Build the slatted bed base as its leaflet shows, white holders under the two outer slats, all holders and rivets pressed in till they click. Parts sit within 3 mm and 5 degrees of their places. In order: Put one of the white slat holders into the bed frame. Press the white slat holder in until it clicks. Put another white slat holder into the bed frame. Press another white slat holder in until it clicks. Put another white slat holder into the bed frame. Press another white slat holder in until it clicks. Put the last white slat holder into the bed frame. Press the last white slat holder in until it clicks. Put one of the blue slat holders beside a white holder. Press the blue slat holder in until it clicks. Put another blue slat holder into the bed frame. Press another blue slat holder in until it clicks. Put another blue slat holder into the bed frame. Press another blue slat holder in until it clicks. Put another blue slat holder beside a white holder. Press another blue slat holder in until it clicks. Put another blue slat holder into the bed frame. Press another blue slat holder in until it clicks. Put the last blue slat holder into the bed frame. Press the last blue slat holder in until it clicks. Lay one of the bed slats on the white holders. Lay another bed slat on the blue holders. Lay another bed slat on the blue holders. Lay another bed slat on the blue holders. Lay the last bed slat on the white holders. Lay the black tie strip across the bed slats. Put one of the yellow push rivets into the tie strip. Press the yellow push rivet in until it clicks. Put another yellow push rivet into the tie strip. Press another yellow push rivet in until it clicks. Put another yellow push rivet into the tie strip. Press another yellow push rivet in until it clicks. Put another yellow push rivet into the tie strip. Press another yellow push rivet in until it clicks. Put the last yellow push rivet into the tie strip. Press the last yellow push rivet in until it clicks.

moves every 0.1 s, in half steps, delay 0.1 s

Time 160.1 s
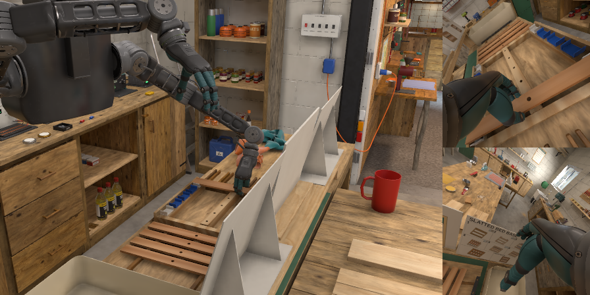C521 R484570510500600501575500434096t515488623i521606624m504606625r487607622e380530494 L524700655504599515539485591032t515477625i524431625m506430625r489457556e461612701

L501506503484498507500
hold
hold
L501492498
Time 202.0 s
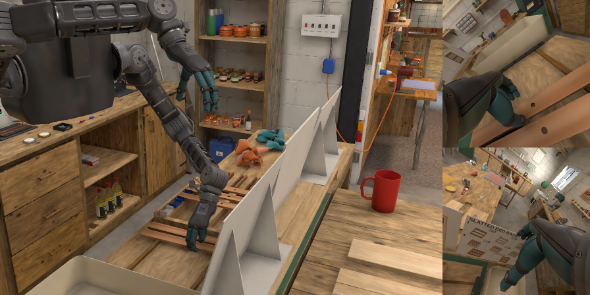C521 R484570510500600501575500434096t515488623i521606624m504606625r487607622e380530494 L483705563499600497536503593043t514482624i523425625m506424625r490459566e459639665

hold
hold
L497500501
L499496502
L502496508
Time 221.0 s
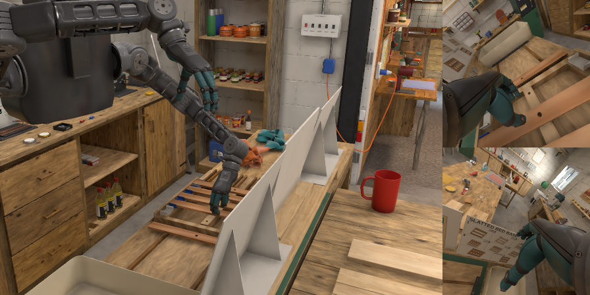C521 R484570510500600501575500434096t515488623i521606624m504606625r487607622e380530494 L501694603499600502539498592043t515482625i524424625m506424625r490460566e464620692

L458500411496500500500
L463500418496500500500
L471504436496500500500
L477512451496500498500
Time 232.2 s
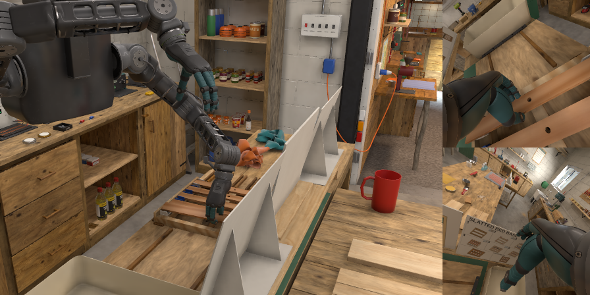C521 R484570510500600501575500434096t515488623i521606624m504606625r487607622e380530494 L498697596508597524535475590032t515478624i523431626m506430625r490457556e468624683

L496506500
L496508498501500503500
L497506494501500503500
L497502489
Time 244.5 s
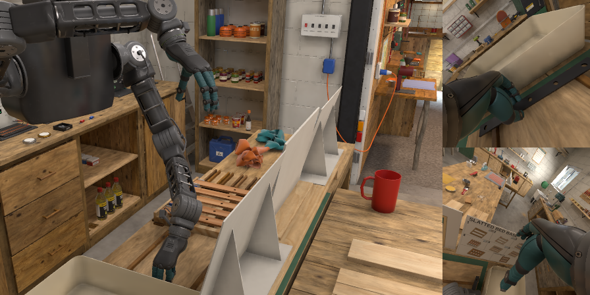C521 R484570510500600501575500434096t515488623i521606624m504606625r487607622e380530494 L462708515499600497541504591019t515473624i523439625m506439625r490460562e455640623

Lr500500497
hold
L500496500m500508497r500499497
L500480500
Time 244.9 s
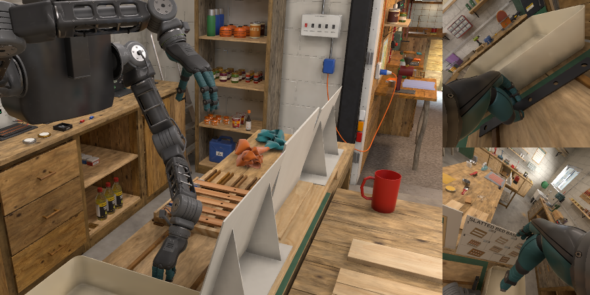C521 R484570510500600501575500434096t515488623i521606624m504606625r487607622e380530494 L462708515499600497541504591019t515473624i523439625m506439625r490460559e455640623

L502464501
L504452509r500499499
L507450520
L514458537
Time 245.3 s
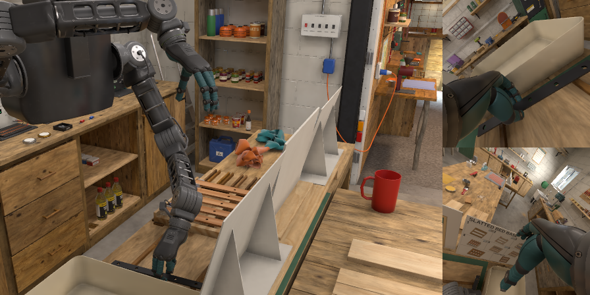C521 R484570510500600501575500434096t515488623i521606624m504606625r487607622e380530494 L462700517499600496541504591019t515473624i523439625m506439625r490458556e456639625

L522470555i499511497r500499499
L527476575500498500500
L533476585500494500500e508502584
L532482584499488502500
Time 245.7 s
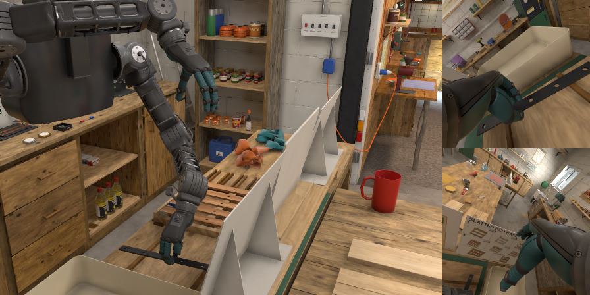C521 R484570510500600501575500434096t515488623i521606624m504606625r487607622e380530494 L467693529499600496540504592019t515473624i524439626m506439625r490457555e460640637

L529490575501482503500
L527496575502474501500
L530498578500468500500
L530502583500464500500
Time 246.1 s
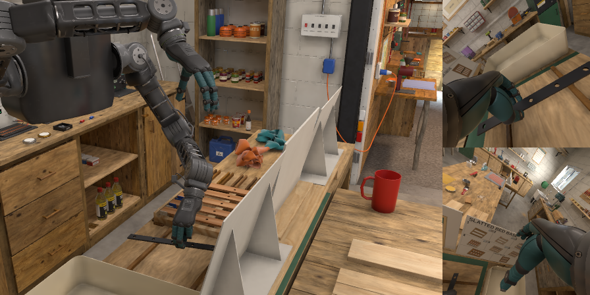C521 R484570509500600501575500434096t515488623i521606624m504606625r487607622e380529494 L473691545499600496525504597019t515473624i524439626m506439625r490457555e460640654

L532502584502462501500
L532500584502462501500
L533500585500462500500
L532500586500462500500
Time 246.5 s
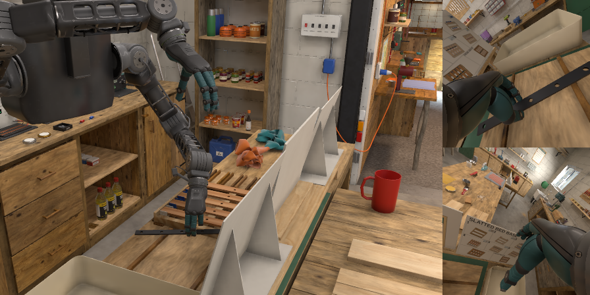C521 R484570510500600501575500434096t515488623i521606624m504606625r487607622e380529494 L480691563500600496499504600019t515473624i524439626m506439625r490457555e455638672

L531500585500462500500e457482570
L531500585500462500500e454484563
L531502585500462500500e452482558
L533500585500462500500e452480554
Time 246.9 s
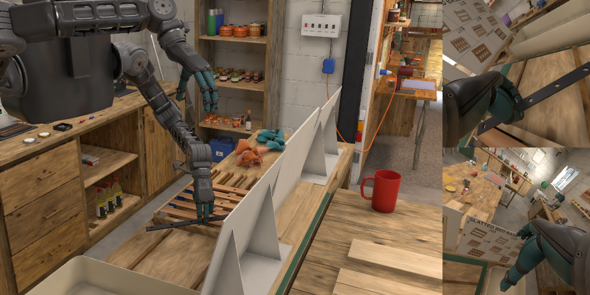C521 R484570510500600501575500434096t515488623i521606624m504606625r487607622e380529494 L487691580501600495471505596019t515473624i524439626m506439625r490457555e447634687

L533500585502462501500e448482544
L532500586502462501500e445486538
L531500585500462500500
L532502586500462500500
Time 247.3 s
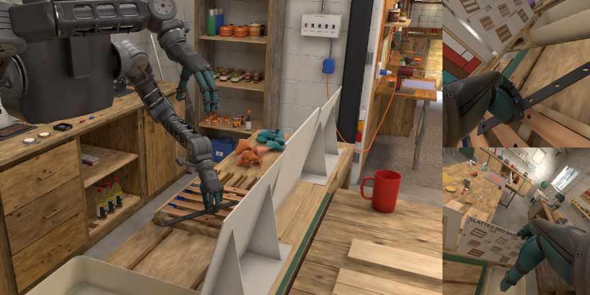C521 R484570510500600501575500434096t515488623i521606624m504606625r487607622e380529494 L494691598501600496446504584019t515473624i524439626m506439625r490457555e437630697

L532500586500462500500
L532500586502462501500
L531500585502462501500
L531500581502462501500
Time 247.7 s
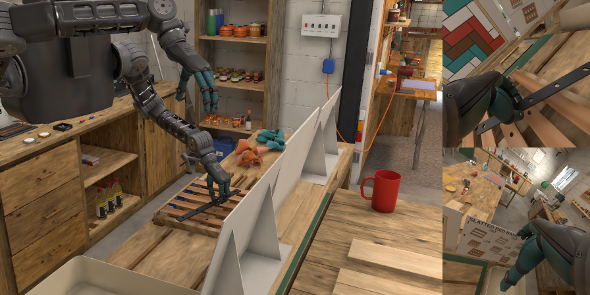C521 R484570510500600501575500434096t515488623i521606624m504606625r487607622e380530494 L500691616502600496425504567019t515473624i524439626m506439625r490457555e425627702

L529500575500466500500
L523502565501470498500
L520504555501476498500
L514514537502482501500
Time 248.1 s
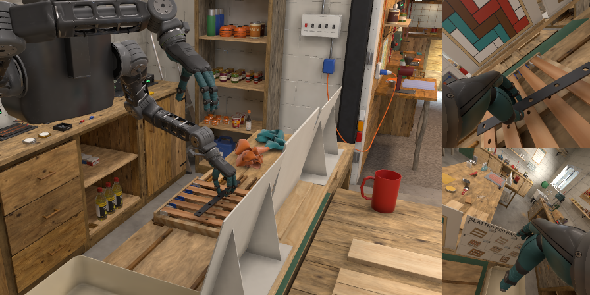C521 R484570510500600501575500434096t515488623i521606624m504606625r487607622e380530494 L506691631503600496412504547019t515473624i524439626m506439625r490457555e416627702

L511522526500488500500
L507526513500494500500
L501526507
hold
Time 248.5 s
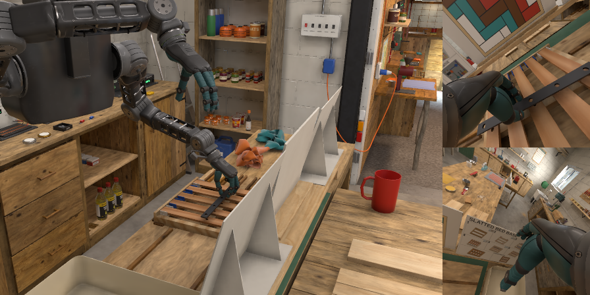C521 R484570510500600501575500434096t515488623i521606624m504606625r487607622e380530494 L508696636502600497409503541019t515473624i524439626m506439625r490457555e413629701

L500504500
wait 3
L500500500
Lt503479494i497511496
hold
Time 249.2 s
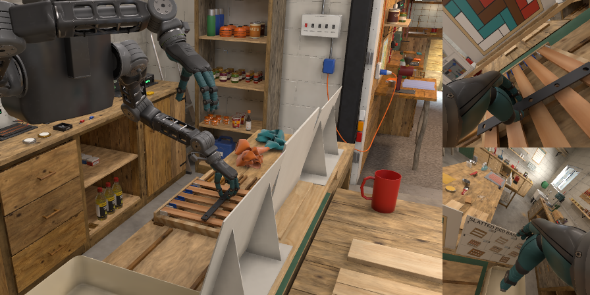C521 R484570510500600501575500434096t515488623i521606624m504606625r487607622e380530494 L508697636502600497409504541019t515473624i524439626m506439625r490457555e413629700

hold
L500504500496496500500
L500508500492494502500
L500510500493496501500
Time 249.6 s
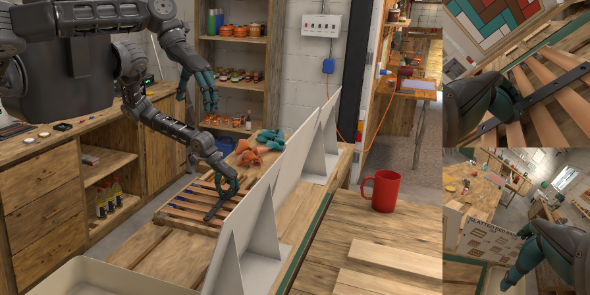C521 R484570510500600501575500434096t515488623i521606624m504606625r487607622e380530494 L508697636502600495408504539019t515472624i523439626m506439625r490457555e413629700

L502508501
hold
L498504499
hold
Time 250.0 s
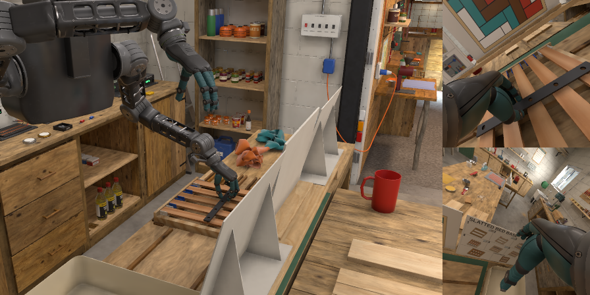C521 R484570510500600501575500434096t515488623i521606624m504606625r487607622e380530494 L508699636502600493408505538019t515472624i523439626m506439625r490457555e412630699

hold
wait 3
L500500500499504502500
L499502502499508502500t502480494i499512496m500507498
hold
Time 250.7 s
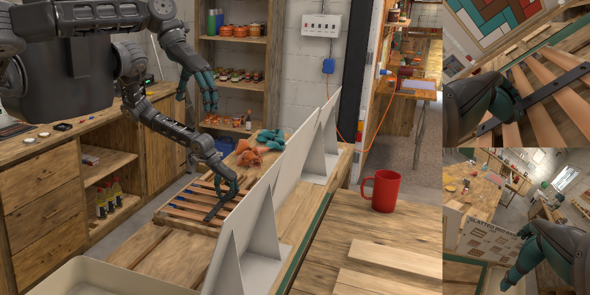C521 R484570510500600501575500434096t515488623i521606624m504606625r487607622e380530494 L508699636502600492408505540019t515472624i523439626m506439625r490457555e412629700

Lt501485496i499509497m500506498
L498502499t501495499i499503499m500502499
Lt500501500i499499500m500499499
Lt500503500i499497500m499497500
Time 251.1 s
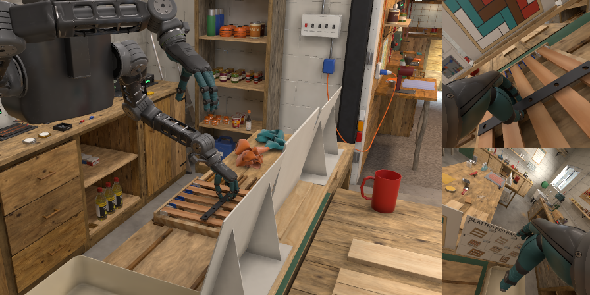C521 R484570510500600501575500434096t515488623i521606624m504606625r487607622e380530494 L508700636501600492409505541020t515473624i523438626m507438625r490457555e414628701

Lt500504500i499495500m499495500
Lt500510500i500486499m500489500r500502505
Lt500506500i501489500r500501506
Lt500503500i501494500r500500507
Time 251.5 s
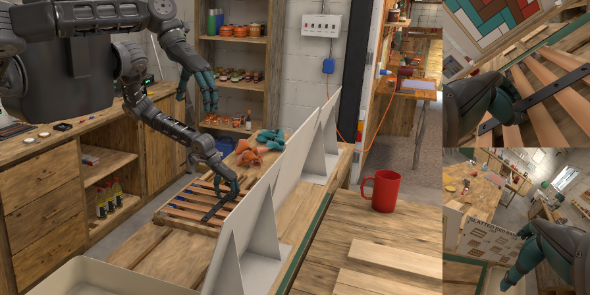C521 R484570510500600501575500434096t515488623i521606624m504606625r487607622e380530494 L508700636501600492409504541036t515480624i523429625m506430625r490458558e414628701

Lt500499500r500501506
hold
Lr500501503
hold
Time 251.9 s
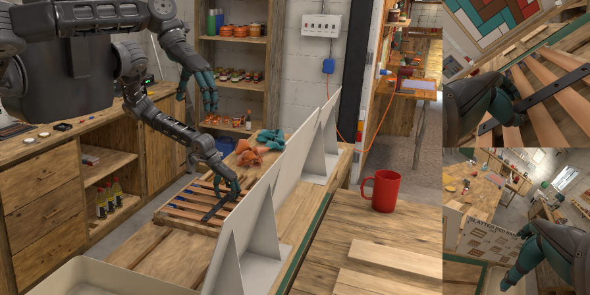C521 R484570510500600501575500434096t515488623i521606624m504606625r487607622e380530494 L508700636501600492409504541040t515481624i523426626m506426625r490460566e414628701

L500498500
L500488500
L500480500
L502478501
L502484501
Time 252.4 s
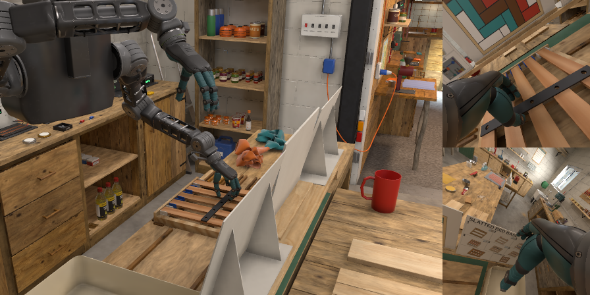C521 R484570510500600501575500434096t515488623i521606624m504606625r487607622e380530494 L508697636501600492409504541040t515481624i523426626m506426625r490459566e414628702

L501490498
hold
hold
hold
L500492500
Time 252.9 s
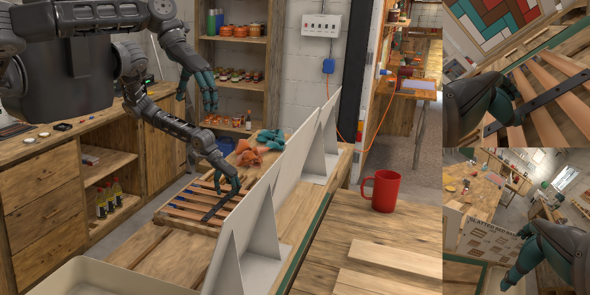C521 R484570510500600501575500434096t515488623i521606624m504606625r487607622e380530494 L508695636501600492409504541040t515481624i523426626m506426625r490459566e414627702

L500484500
L502472501
L500464500
L500464500
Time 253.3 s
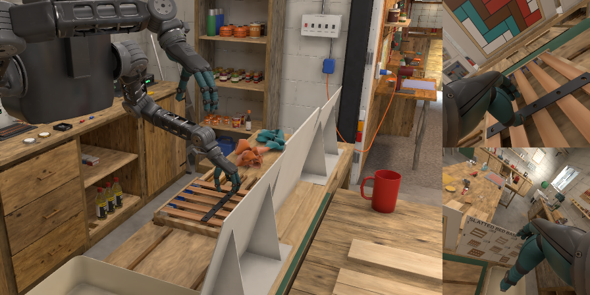C521 R484570510500600501575500434096t515488623i521606624m504606625r487607622e380530494 L508691636501600492409505541040t515481624i523426626m506426625r490459566e414626703

L500472500
hold
L500494500
hold
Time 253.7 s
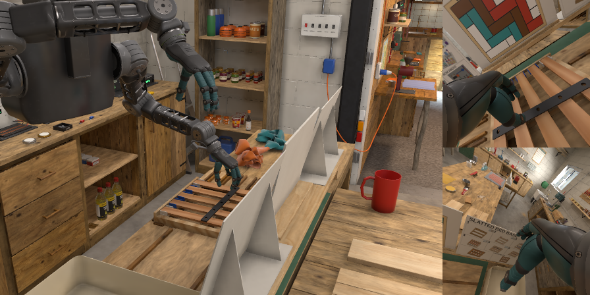C521 R484570510500600501575500434096t515488623i521606624m504606625r487607622e380530494 L508686636501600492409505541040t515481624i523426626m506426625r490459566e414625705

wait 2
B498505500
B495515501
B492527501
B489537502
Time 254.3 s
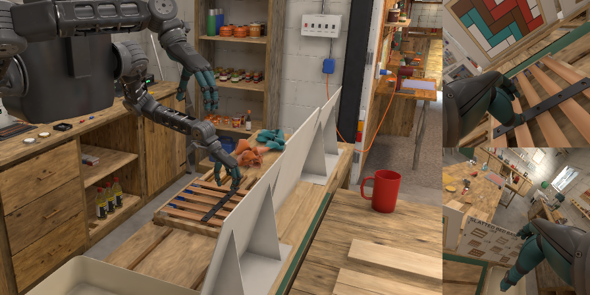C521 R485570511500600501575500434096t515488623i521606624m504606625r487607622e381530496 L508686638501600492409504541040t515481624i523426626m506426625r490459566e414625707

B486546502
B484554503
B482560503
B481564503
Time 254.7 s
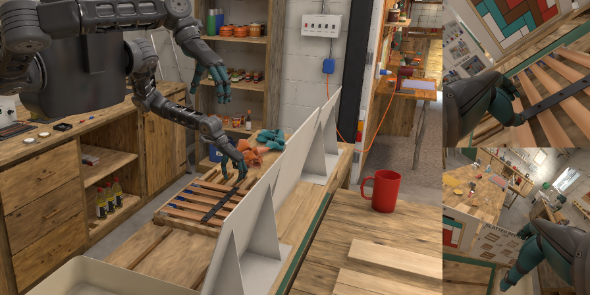C521 R494570530500600501576500435096t515488623i521606624m504606625r487607622e390530513 L516686656501600492409504541040t515481624i523426626m506426625r490459566e422625724

B480567503
B480567503
B481565503
B483561503
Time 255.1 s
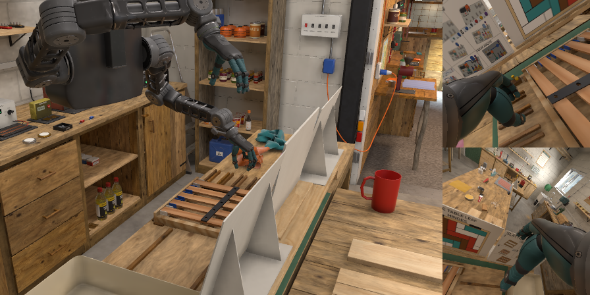C521 R506570557500600501576500435096t515488623i521606624m504606625r487607622e402530540 L527686684502600492408504540040t515481624i523426626m506426625r490459566e432625751

B484556503
B486549503
B489541502
B492531501
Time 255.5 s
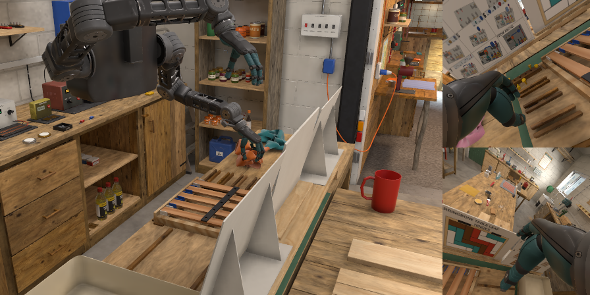C521 R517570581500600501577500436096t515488623i521606624m504606625r487607622e413529562 L537686708502600492408504539040t515481624i523426626m506426625r490459566e441625774

B494520501
hold
hold
hold
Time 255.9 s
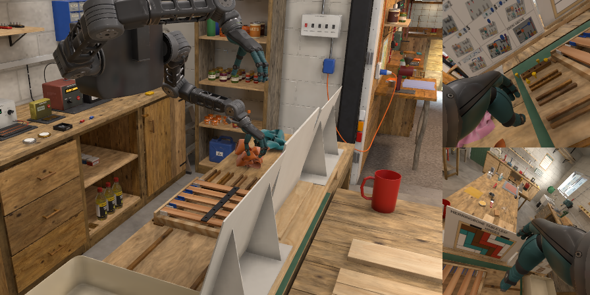C521 R521570590500600501577500436096t515488623i521606624m504606625r487607622e418529571 L541686717502600492408504539040t515481624i523426626m506426625r490459566e445625783

hold
L501500503
hold
hold
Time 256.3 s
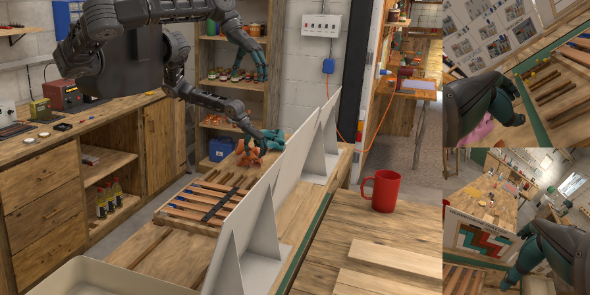C521 R521570589500600501577500436096t515488623i521606624m504606625r487607622e417529571 L541686716502600492408504539040t515481624i523426626m506426625r490459566e445625782

L508502482t500495500i500506500m500504500
L517504461503500499500
L527508435504502500500t500495500i500506500m500504500
L534510418504502500500t500496500m500504500
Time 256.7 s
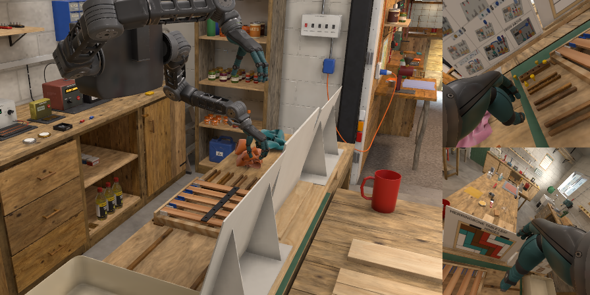C521 R521570589500600501577500436096t515488623i521606624m504606625r487607622e417530571 L543687711502600493408504539032t515477624i523431626m506429625r490459566e447627780

L541512404505502498500t500496499i500503499m500502500
L544512396507502499500t500498500i500501500m500503500
L543514393507502499500t500494499i500503499m500502499r500500499
L545512394507502499500t500501500i500499500m500499500r500501500
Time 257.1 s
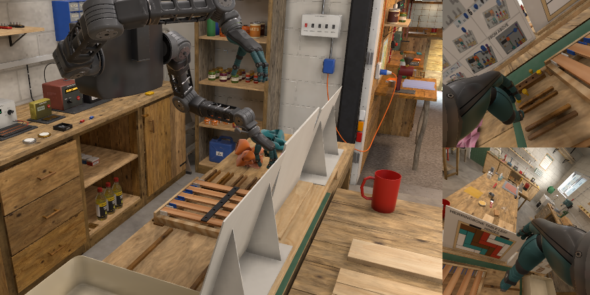C521 R521570589500600501577500436096t515488623i521606624m504606625r487607622e417529571 L552690692502600498409502540025t515473624i523434625m506433625r490459566e460638767

L543514398505502498500t500501500m500500501
L541512401505502498500m500500501r500500501
L535512412505502498500
L530510425505502498500
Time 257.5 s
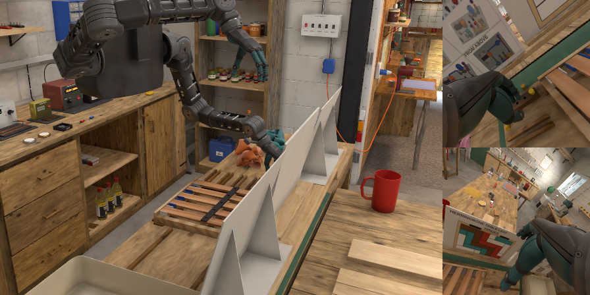C521 R521570589500600501577500436096t515488623i521606624m504606625r487607622e417529571 L560692671502600503409501542025t515473624i523433625m506433625r490460566e472645748

L523516446
L515522465503500499500
L508526482
L504522493
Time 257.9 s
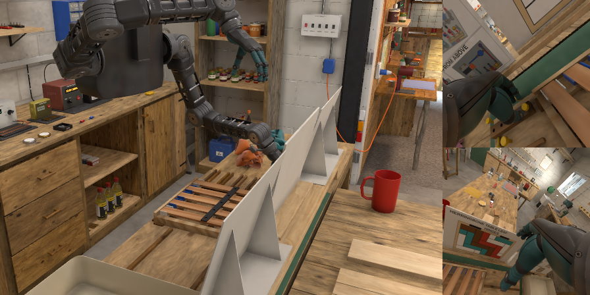C521 R521570589500600501577500436096t515488623i521606624m504606625r487607622e417529571 L565696661503600505409500542025t515473624i523433625m506433625r490460567e478646736

L502514501
hold
hold
hold
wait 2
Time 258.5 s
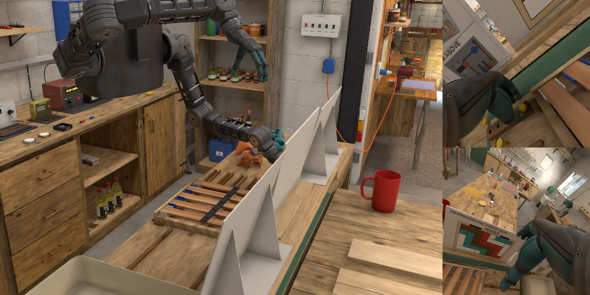C521 R521570589500600501577500436096t515488623i521606624m504606625r487607622e417530571 L565698660503600505409501542025t515473624i523433625m506433625r490460567e478646734

hold
L501512498
L501522498
L501526498
L500520500
hold
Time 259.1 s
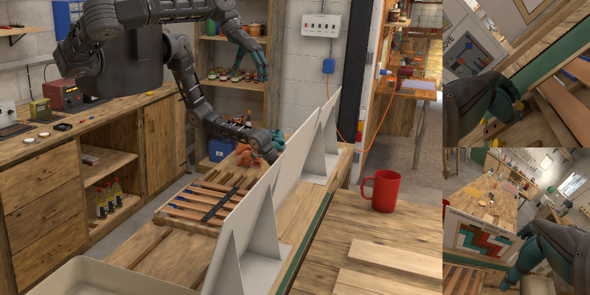C521 R521570589500600501577500436096t515488623i521606624m504606625r487607622e417530571 L565702660503600505409500542025t515473624i523433625m506433625r490460567e478646733

L500504500
hold
L500500500t500496500i500504500m500505500
hold
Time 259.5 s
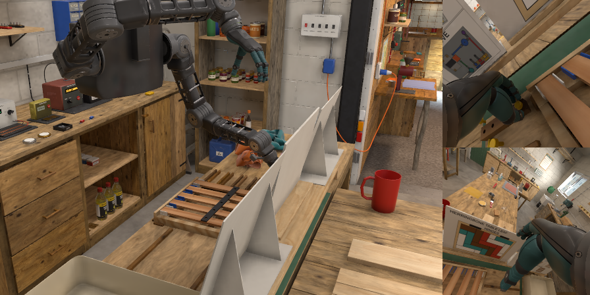C521 R521570589500600501577500436096t515488623i521606624m504606625r487607622e417530571 L565703660503600505409500542025t515473624i523433625m506433625r490460567e478646733

Li500504500m500505500
Lt500497500i500504500m500506499
Lt500497500i500504500
Lt500497500i500504500m500505500
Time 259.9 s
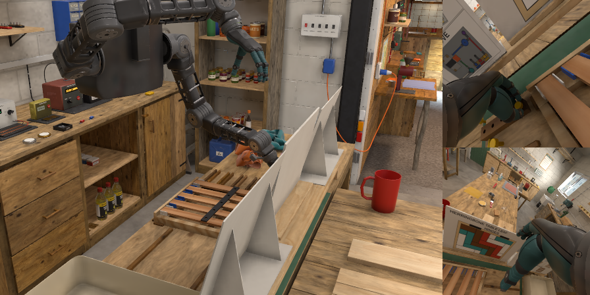C521 R521570589500600501577500436096t515488623i521606624m504606625r487607622e417530571 L565703660503600505409501542015t515469624i523438625m506439625r490460567e478646733

Lt500501500i500501500m500501500
Lt500494498i500503499m500503498r500500499
Lt501487496i499505498m499506497r500500497
Lt502484494i499507497m499508496
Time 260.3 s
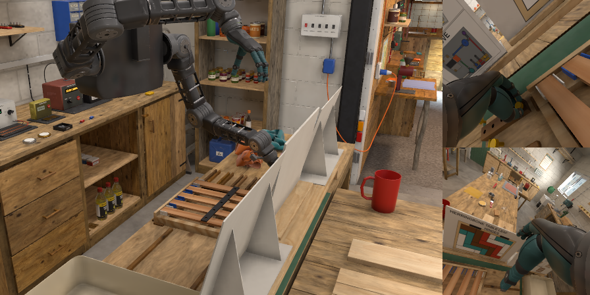C521 R521570589500600501577500436096t515488623i521606624m504606625r487607622e417530571 L565703660503600505409501542012t515467624i524440625m507441625r490460566e478646733

Lt501485495i498507497r500500497
Li498509497r500500497
Lr500500497
Lr500500497
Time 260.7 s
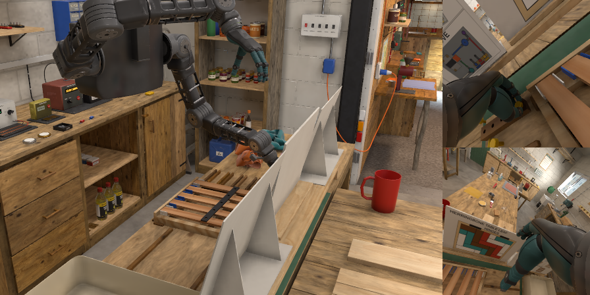C521 R521570589500600501577500436096t515488623i521606624m504606625r487607622e417530571 L565703660503600505409501542010t515465623i523440625m506442625r490460562e478646733

Lr500500497
L500490500
L500474500r500499497
L498464499
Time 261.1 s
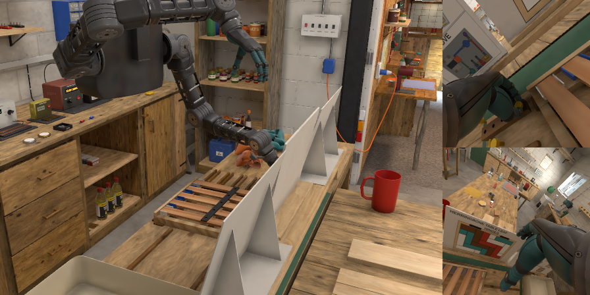C521 R521570589500600501577500436096t515488623i521606624m504606625r487607622e417530571 L565702660503600505409501542010t515465623i523440625m506442625r490460559e478646733

L495466497
L484468491r500499499
L469466485
L452468476
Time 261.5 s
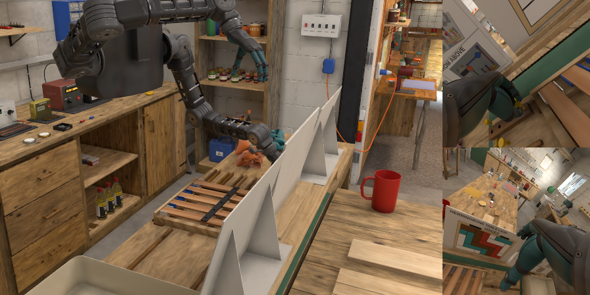C521 R521570589500600501577500436096t515488623i521606624m504606625r487607622e417530571 L563695659503600505409501542010t515465623i523440625m506442625r490458556e478646734

L436476467
L422484459
L409490454
L402492450e468508496
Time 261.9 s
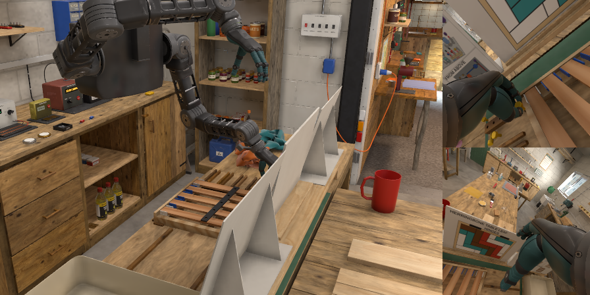C521 R521570589500600501577500436096t515488623i521606624m504606625r487607622e417530571 L549690652503600505409501542010t515465623i523440625m506442625r490458556e471648733

L398494448e481504501
L400494449e491502500
L396494448502500501500e489502491
L400494449e496500486
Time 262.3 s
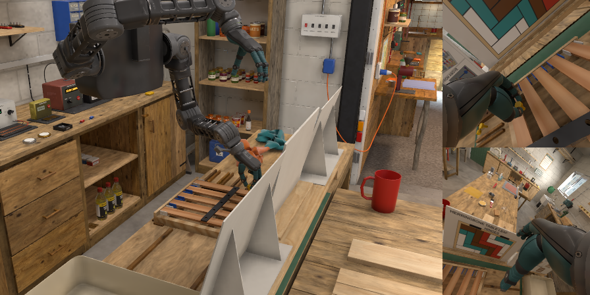C521 R521570589500600501577500436096t515488623i521606624m504606625r487607622e417530571 L528689642503600505409501542010t515465623i523440625m506442625r490458556e466649733

L408492452e504500484
L420498458e517498486
L433506468e510500485
L452512476e501502487
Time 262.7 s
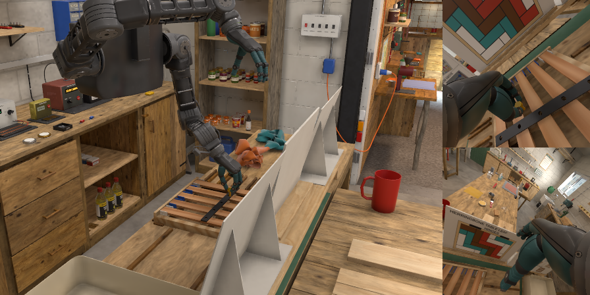C521 R521570589500600501577500436096t515488623i521606624m504606625r487607622e417529571 L510688632504600506409501542010t515465623i523440625m506442625r490458556e466649730

L466514483t500487496r500499500e501502489
L482510490e505500496
hold
L500502500
